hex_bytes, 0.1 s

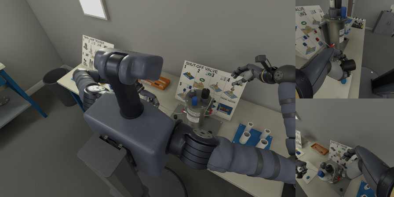R 341 591 597, -60 77 22, 34 0 94, 39, tips 15 20 124, 24 74 126, 6 74 125, -10 40 66, -21 39 59. L -82 886 683, 1 76 -65, -100 0 -1, 34, tips 14 -22 125, 24 -72 126, 6 -72 125, -10 -42 56, -22 -42 51. Base. Camera 1034, -9 75 66, 99 12 0

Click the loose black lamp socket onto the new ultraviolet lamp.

80080080080080080096180080080080080080080080080080080080080080080084575B7267DE72D870CB4800800800800800800800800800800800800800800800800800800
